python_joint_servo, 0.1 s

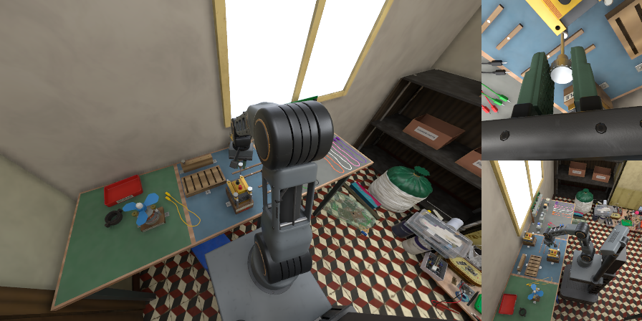R joints 10 13 117 3 55 -162, 428 -55 225, -6 5 -100, 49 87 1, 20. Torso joints 517. Base. Camera 11 134 763, 61 -27 -75, -41 -91 0
arm.servo_j([0.168, 0.219, 2.041, 0.049, 0.954, -2.833])
arm.gripper.move(0.020)
torso.move(0.517)
base.move(0.000, 0.000, 0.000)

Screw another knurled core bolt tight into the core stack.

arm.servo_j([0.173, 0.218, 2.056, 0.034, 0.943, -2.889])
arm.gripper.move(0.017)
